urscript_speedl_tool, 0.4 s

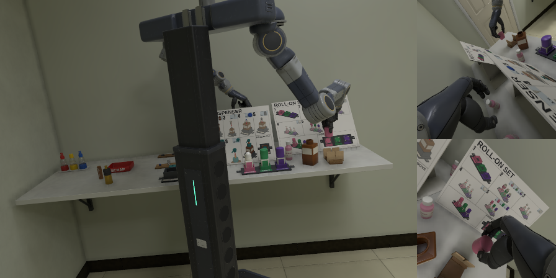R 541 387 1508, 2 100 1, -1 -1 100, 29, tips 15 23 124, 24 68 126, 6 67 126, -10 41 57, -22 41 52. L 152 308 1778, 1 100 1, -99 0 11, 50, tips 16 -14 124, 24 -79 125, 6 -79 125, -10 -40 66, -21 -39 60. Base. Camera 532, -3 24 97, 99 12 0

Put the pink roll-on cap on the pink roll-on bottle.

speedl(in_tool([0.146, -0.023, -0.058, -0.01, 0.02, -1.27]), a=5) # right
rq_move(218) # right
set_thumb([0.000, 0.000, 0.000]) # right
set_index([0.000, 0.000, 0.000]) # right
set_middle([0.000, 0.000, 0.000]) # right
set_ring([0.000, 0.000, 0.000]) # right
set_little([-0.001, 0.002, -0.002]) # right
speedl(in_tool([0.000, 0.000, 0.000, 0.00, 0.00, 0.00]), a=5) # left
rq_move(122) # left
set_thumb([0.000, 0.000, 0.000]) # left
set_index([0.000, 0.000, 0.000]) # left
set_middle([0.000, 0.000, 0.000]) # left
set_ring([0.000, 0.000, 0.000]) # left
set_little([0.000, 0.000, 0.000]) # left
set_base([0.000, 0.000, 0.000])
